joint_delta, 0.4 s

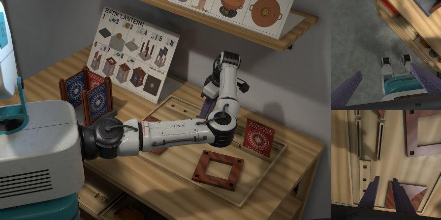R joints 113 98 -105 77 -82 90 -59, 355 -632 944, 21 17 -96, -63 77 0, 34. L joints 150 32 -100 106 -35 99 -107, 284 112 1211, 0 0 -100, 0 -100 0, 128. Torso joints 346. Base. Camera -885 -145 1991, 76 -21 -61, -25 -97 1

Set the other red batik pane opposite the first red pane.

R534505451342495507337500 L500500500501499499500500 T501 B500500500
